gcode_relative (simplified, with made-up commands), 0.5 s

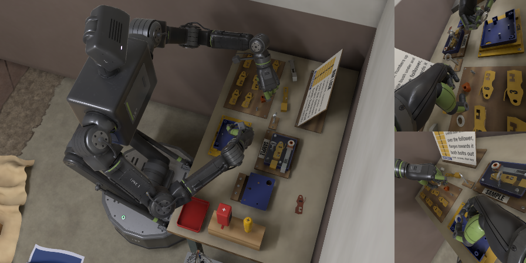R 394 139 86, -64 62 -45, 76 45 -46, 9, tips 18 29 106, 18 64 108, 6 43 69, -10 41 61, -22 40 55. L 452 331 45, 0 0 -100, -61 79 1, 19, tips 17 -23 106, 17 -71 107, 6 -43 74, -10 -40 66, -21 -39 59. Base. Camera 669 -725 1755, -22 42 -88, 94 33 -7

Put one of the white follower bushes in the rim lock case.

T1 G91 G1 X-0.2 Y-4.5 Z-14.2 A-7.7 B-15.8 C12.0 S7.1
T2 G91 G1 X0.0 Y0.0 Z0.0 A0.0 B0.0 C0.0 S19.4
